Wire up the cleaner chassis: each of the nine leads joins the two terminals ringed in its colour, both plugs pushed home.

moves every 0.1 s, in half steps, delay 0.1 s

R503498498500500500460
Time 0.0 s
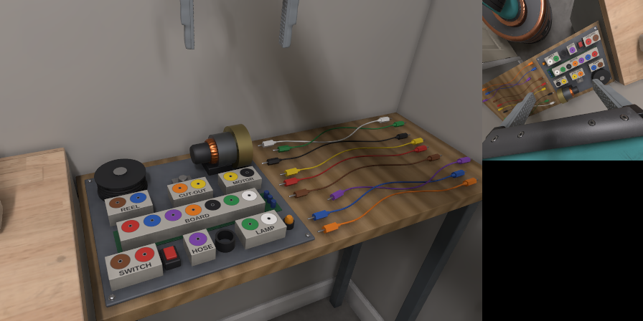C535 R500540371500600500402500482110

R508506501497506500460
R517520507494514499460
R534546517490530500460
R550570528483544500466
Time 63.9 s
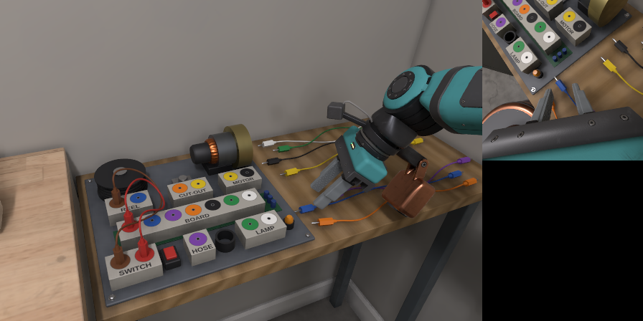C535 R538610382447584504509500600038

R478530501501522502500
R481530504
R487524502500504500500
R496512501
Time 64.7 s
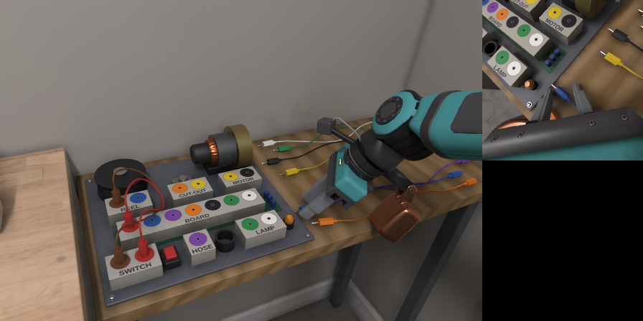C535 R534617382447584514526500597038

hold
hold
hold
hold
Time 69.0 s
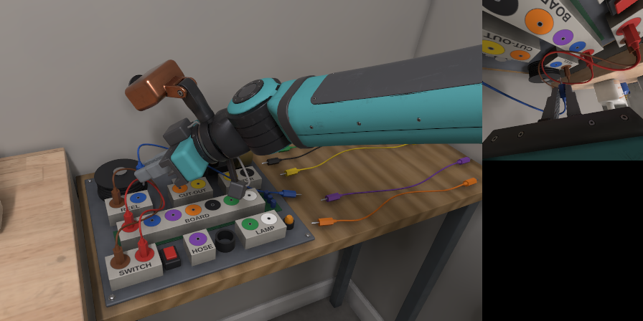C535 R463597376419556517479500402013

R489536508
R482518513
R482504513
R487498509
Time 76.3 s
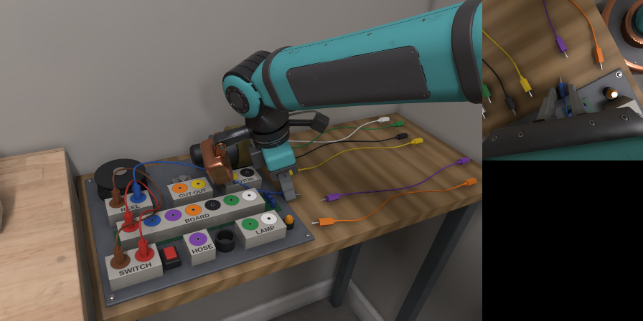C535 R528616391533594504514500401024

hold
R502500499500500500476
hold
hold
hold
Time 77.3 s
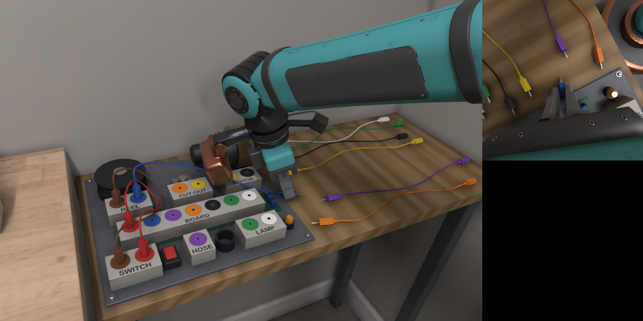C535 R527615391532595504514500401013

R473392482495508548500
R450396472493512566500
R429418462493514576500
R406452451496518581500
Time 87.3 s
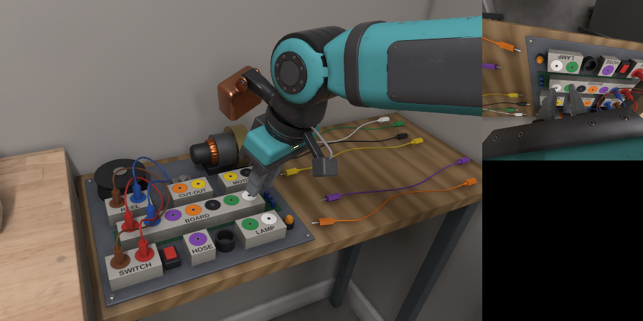C535 R515597374486598515422499437024

R590500544455568475500
R586502542454568481500
R583502541454570486500
R581504541454570491500
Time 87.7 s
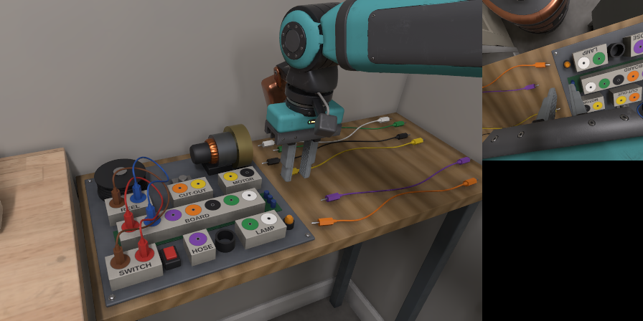C535 R529597381500600495405499470024

R577504539458572496500
R572506535462574502500
R564508531467576506500
R557510528474578509500
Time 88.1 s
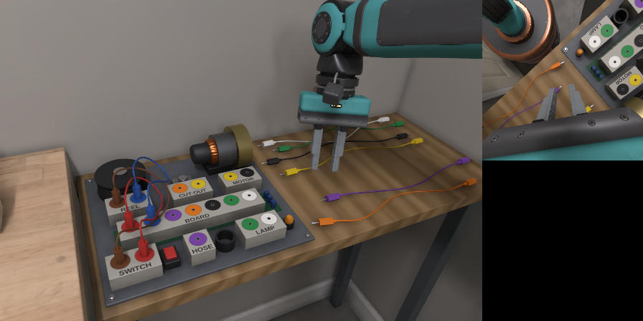C535 R544599389493594467402499520024

R550514526479580508500
R546518524484580509500
R538524519489572508500
R530528515493560507500
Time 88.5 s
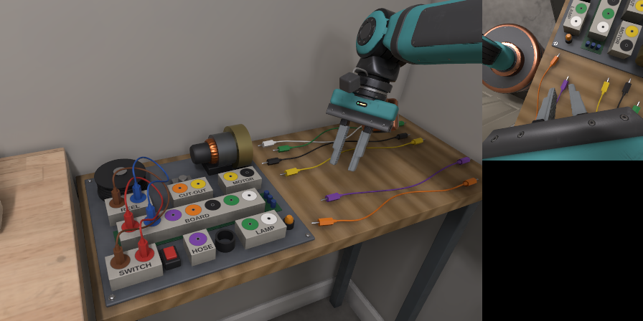C535 R552601393473589464419500559024

R520528511496542505500
R512526506497524502500
R506518501498510501500
hold
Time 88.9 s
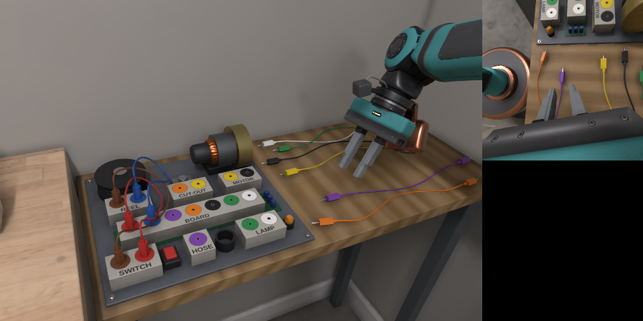C535 R556606395460587470440500580024

hold
hold
hold
hold
hold
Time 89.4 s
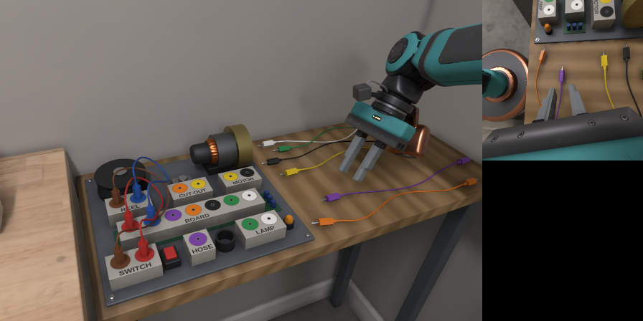C535 R556607395459586470441500581024

R499498498
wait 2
R499490498502488499500
R495482496503474498500
R485470493507450495500
R474466487510432493500
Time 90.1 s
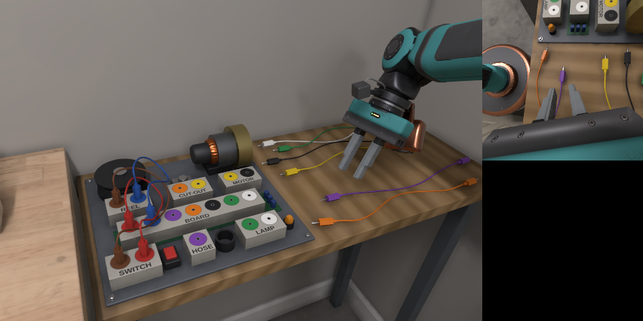C535 R555605395465587467431500572024

R460464482515422490500
R448470475519420489500
R438474471525420490500
R429480469529422492500
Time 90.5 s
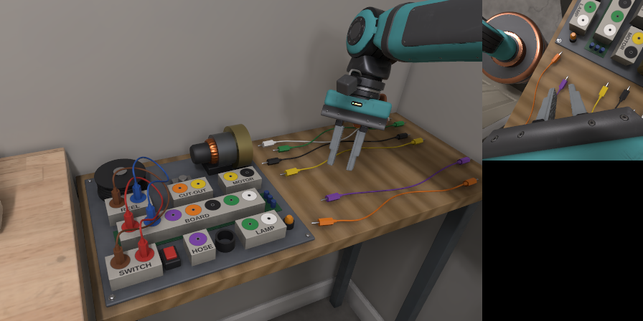C535 R549600392485592464407500537024

R422482467534422496500
R416486464536424499500
R409490462537426503500
R405494460537426508500
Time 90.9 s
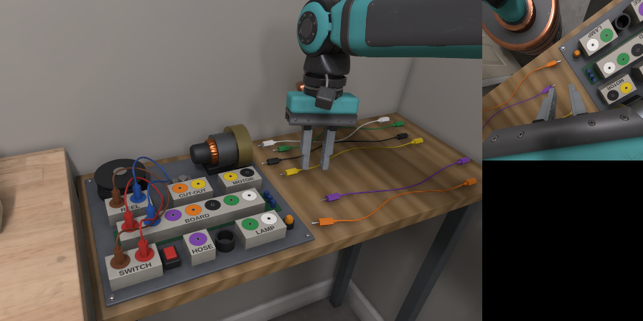C535 R532598386503599483401500484024

R402496459538428515500
R399498459538428519500
R399498459537428525500
R398500457535430529500
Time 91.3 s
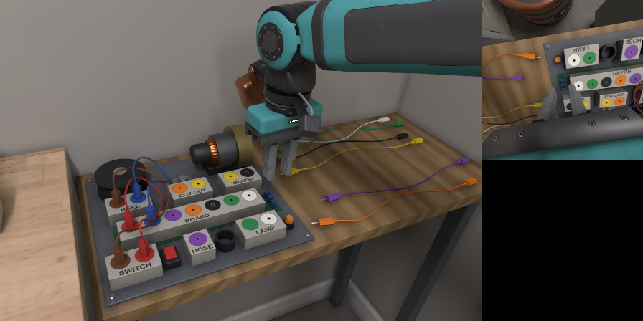C535 R517597380498600504415500447024

R398500457533432536500
R398500457532434541500
R399500459530436550500
R402502459528442554500
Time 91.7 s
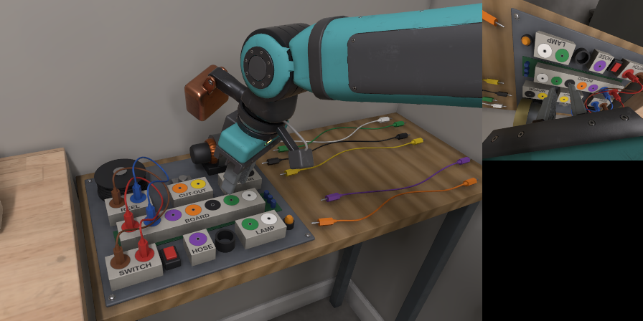C535 R499598372473595518445500417024

R413504464525454556500
R428504471519466555500
R441504476517476554500
R453506482513484550500
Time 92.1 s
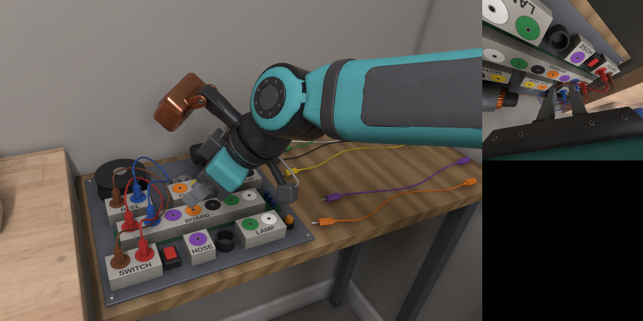C535 R483599366440578519470500404024

R460508485511488546500
R469512488508492539500
R479514491506494530500
R488512494504496519500
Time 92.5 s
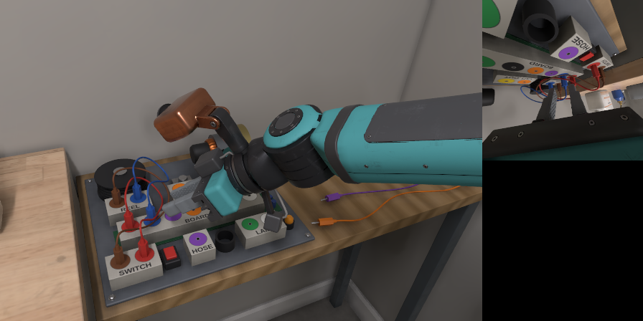C535 R476601363421559518478500402024

R493506497
hold
hold
R502498499
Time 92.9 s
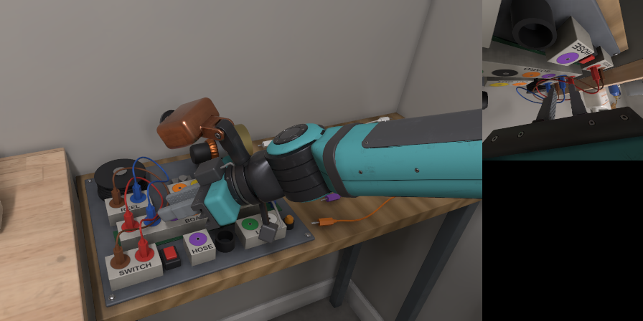C535 R475602363417553517479500402024

hold
hold
hold
R503498498
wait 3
R497500500
R491504501
R481510504
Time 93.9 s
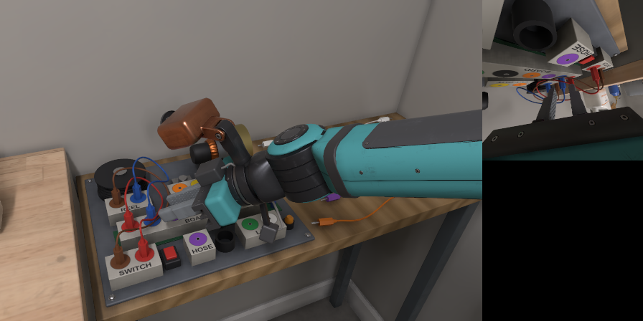C535 R475602363417553517479500402024

R473516504
R472516505
R475514503
R482510503
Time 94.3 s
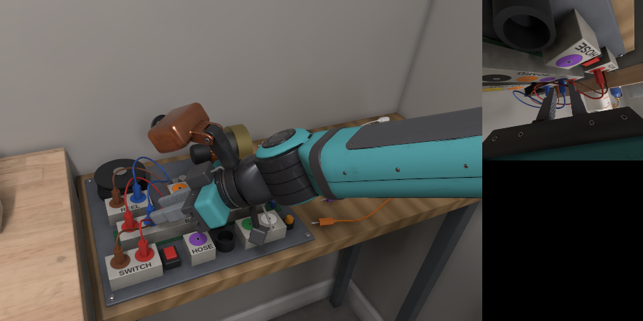C535 R470605364417553517479500402024

R490506500
hold
R500498500
hold
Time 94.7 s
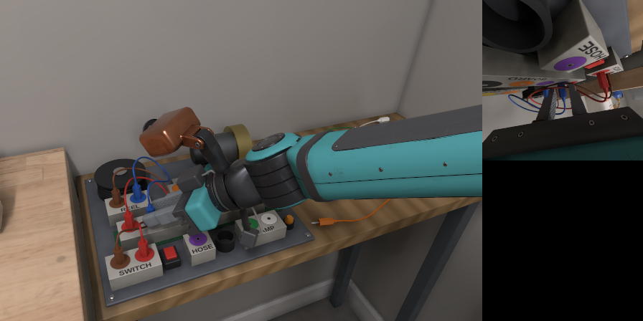C535 R468607364417553517479500402024

R500498500500500500476
R502498499
hold
hold
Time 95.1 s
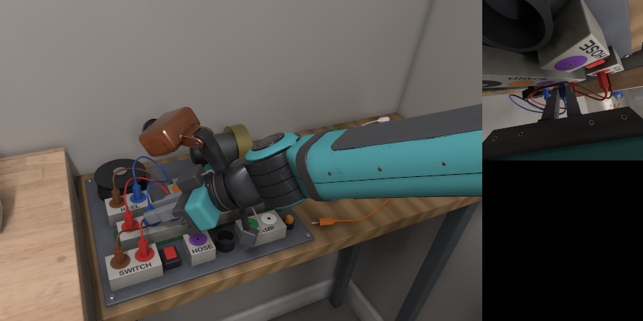C535 R468607364417553517479499402013

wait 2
R502490499
R502482499
R502476499
R502470499
R502464499
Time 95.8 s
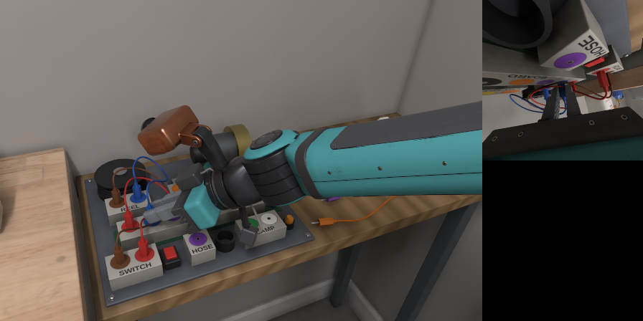C535 R468606364418555517479499402013

R503466498
R503466498
R506462498
R506458498
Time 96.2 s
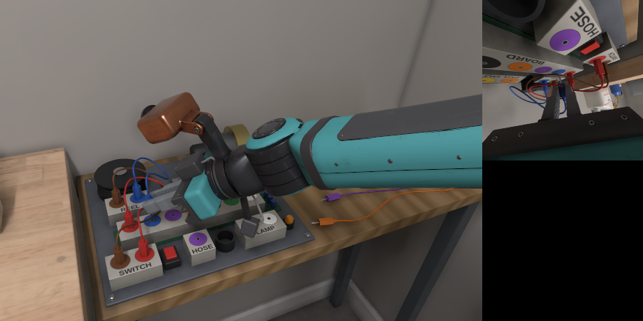C535 R468600364417553517479500402013

R508462497
R506470498
R506480498
hold
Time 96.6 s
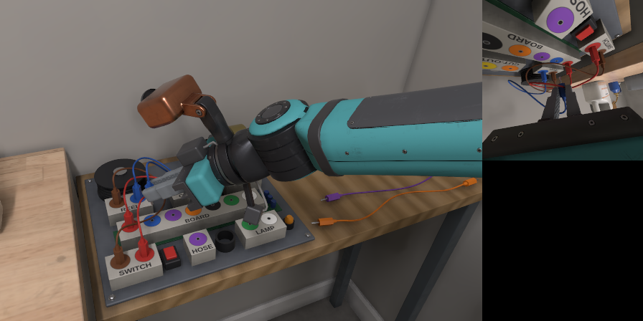C535 R469594364417554517479500402013

hold
hold
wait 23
R497492500
R493494500
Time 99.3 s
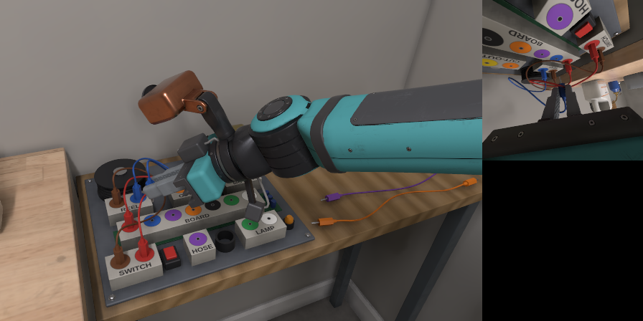C535 R469593364417554517479500402013

R493510500
R497534500
R500546497
R500544497
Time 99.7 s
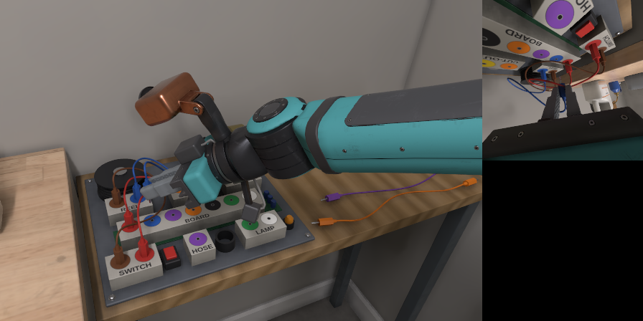C535 R468595365417554517479500402013

R500532497
R502522499
hold
R502502499
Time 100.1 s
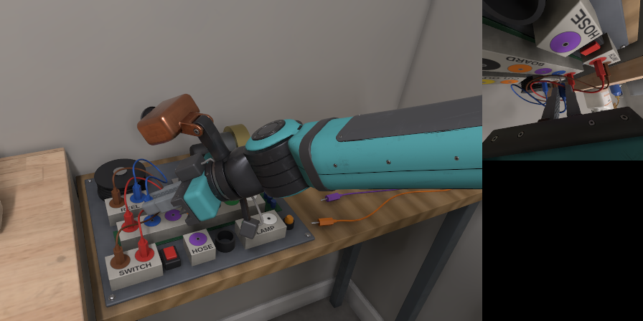C535 R468602364417553517479500402013

hold
hold
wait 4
R504486499502500503500
R504476499502500506500
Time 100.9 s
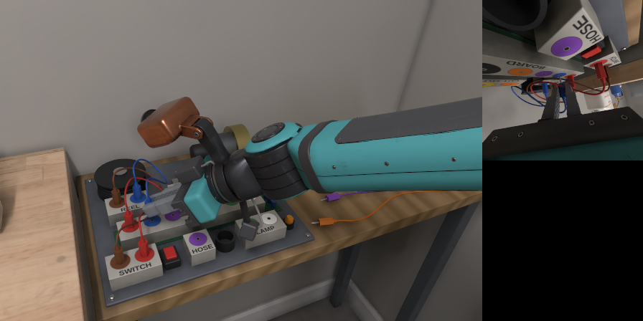C535 R468603364417554517479500402013

R508476497
R511488495
R509506496
R508518497
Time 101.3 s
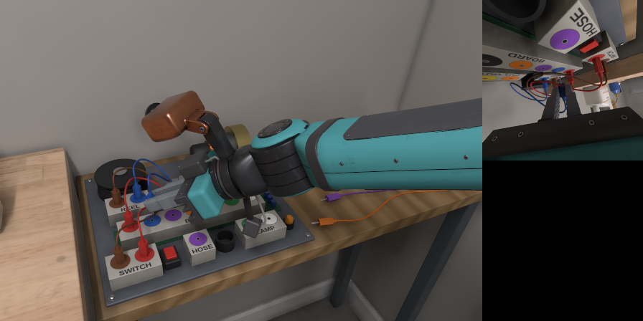C535 R469600364416551518479500402013

R503518498
R499512498
R486504505
R472502512
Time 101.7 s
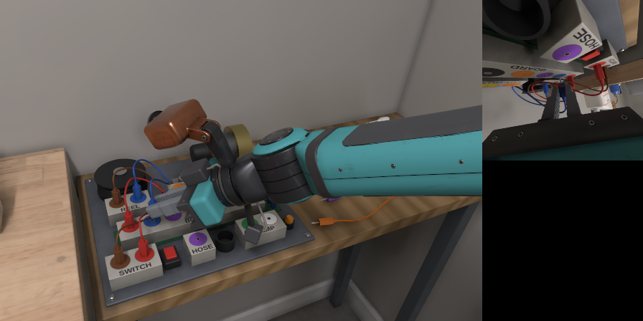C535 R469603364416551518479500402013

R461500518
R457496518
R457496518
R458496517
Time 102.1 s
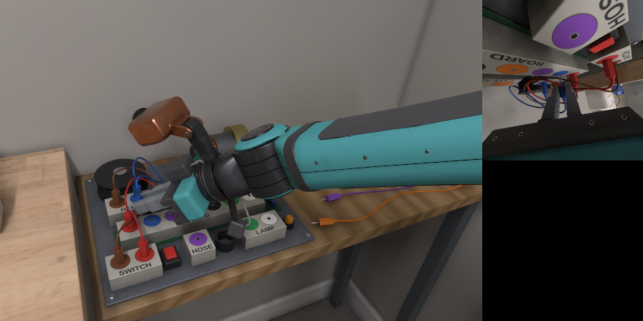C535 R462604367416552517480499402013

R472496515
R485498510
R514498500
R540498487
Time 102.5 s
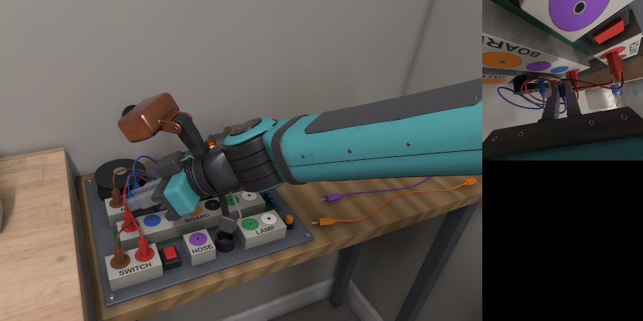C535 R460603367416552515482499402013

R553496482
R546496482
R530496486
R514498492
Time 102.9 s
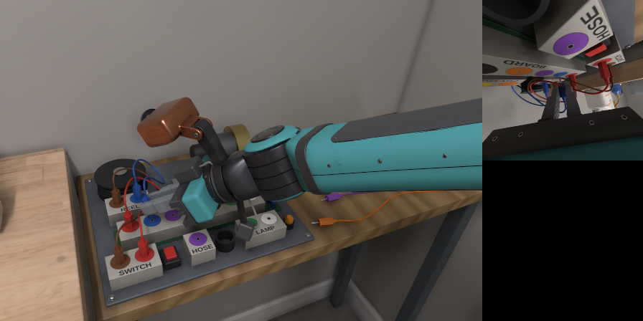C535 R467603365416551518479500402013

R505502497
R503504498
R503508498
R503508498
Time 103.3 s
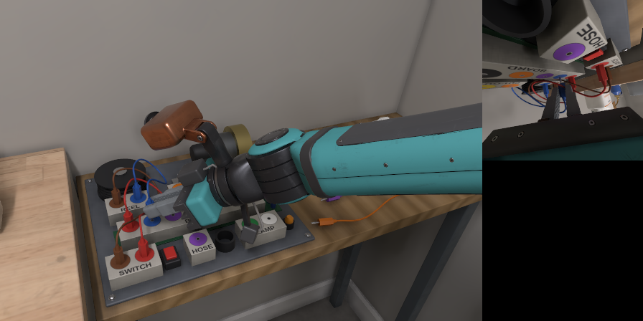C535 R468604365416551518479500402013

R502508499
R502504499
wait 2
R502510499
R502518499
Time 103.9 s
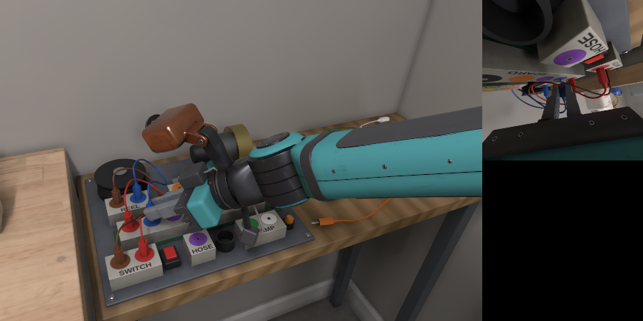C535 R468605364416551518479500402013

R502526499
R502526499
R502526499
R502516499
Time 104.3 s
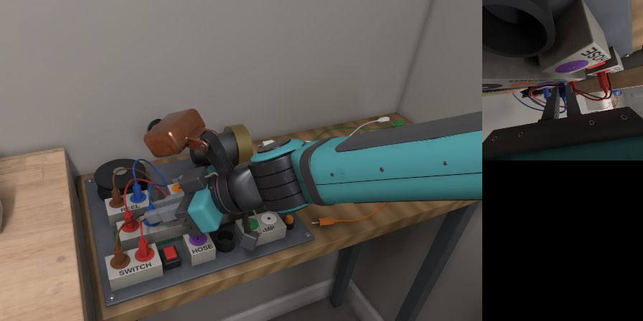C535 R468607364415550518479500402013

R502510499
R502502499
R502498499
R502494499
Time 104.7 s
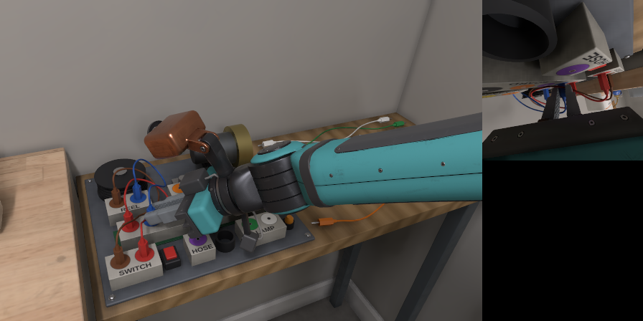C535 R468607364415550518479500402013

hold
hold
hold
R503494498500500500512
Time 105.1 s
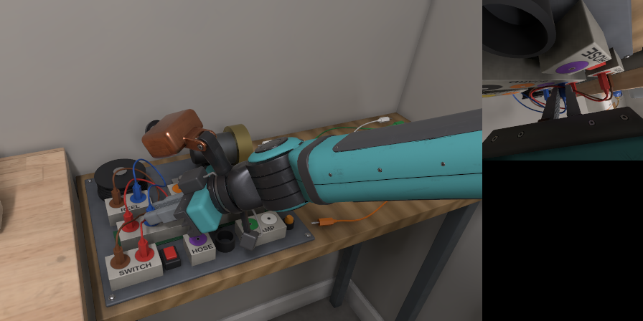C535 R468607364416551517479500402013

hold
hold
hold
R510490497
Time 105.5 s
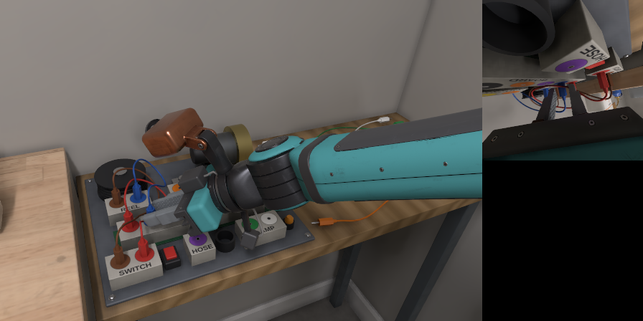C535 R468607364416552517479499402025

R525478494502502499500
R545466490499502491500
R560462484496502481500
R569462483494504470500
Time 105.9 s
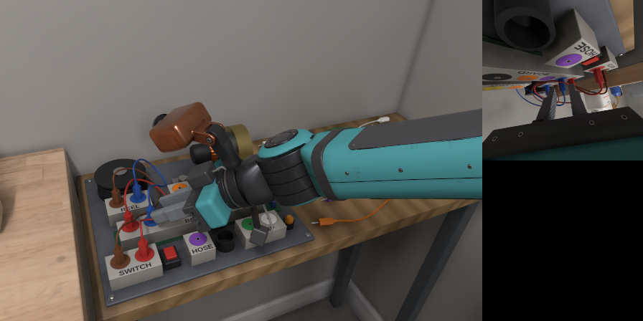C535 R473603363418554518479500402025

R573468485492508464500
R574476497489516461500
R572486508487524458500
R575492516485532454500
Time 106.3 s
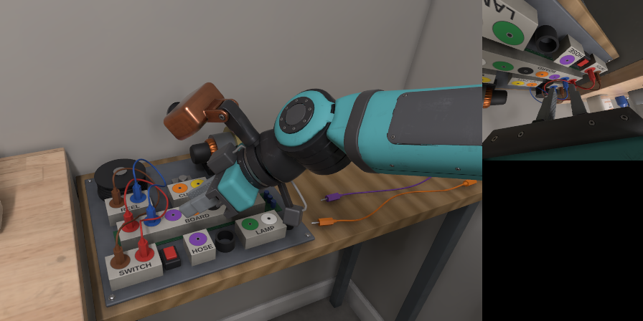C535 R487598362434573519471499404025

R583494527480544451500
R593496534476554449500
R599496543472560451500
R598496545469562453500
